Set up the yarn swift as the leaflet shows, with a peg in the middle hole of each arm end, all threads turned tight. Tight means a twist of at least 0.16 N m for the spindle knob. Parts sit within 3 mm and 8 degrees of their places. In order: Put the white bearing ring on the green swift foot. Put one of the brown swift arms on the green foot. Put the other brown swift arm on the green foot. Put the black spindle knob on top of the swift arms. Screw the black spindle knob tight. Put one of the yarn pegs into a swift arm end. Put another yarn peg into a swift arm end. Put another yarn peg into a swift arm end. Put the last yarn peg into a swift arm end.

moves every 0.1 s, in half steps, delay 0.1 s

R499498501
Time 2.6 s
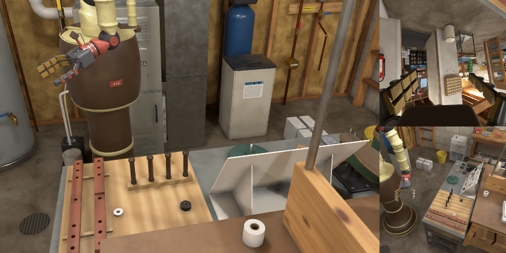C531 R370621531429532438565496424132e413496590

B502501500
B507502500
B515504500
B522506500
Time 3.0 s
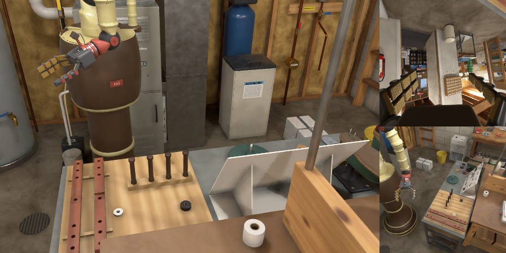C531 R371621530429532438565496424132e414496589

B529508501
B534510501
B538511501
B540512500
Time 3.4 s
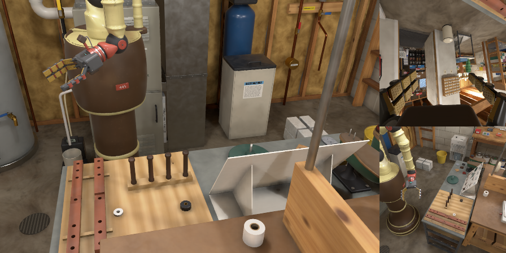C531 R381621520429533438565496424132e422496581

B541512501
B540512501
B537511501
B533509500
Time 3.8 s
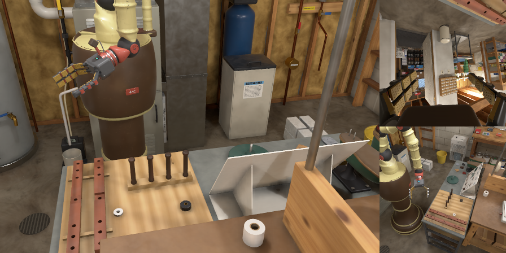C531 R393621509429532437565496424132e434496570

B528508500
B522506500
B514504500
hold
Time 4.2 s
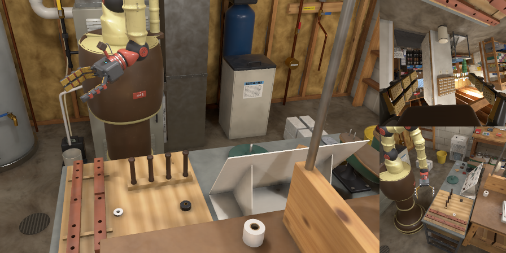C531 R401621501429532438565496424132e443496561

hold
hold
R493498501496510493460
R487500501490520487460
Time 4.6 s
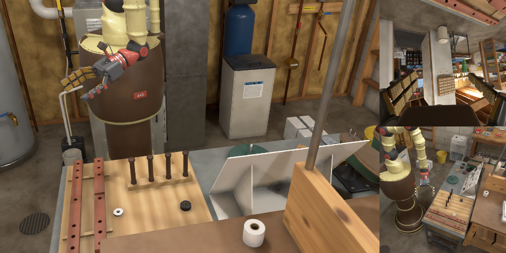C531 R401621502429532438565495424132e444496560

R479500504480536475460
R472502511473550465500
R475502514467560456500
R482506516464564453460
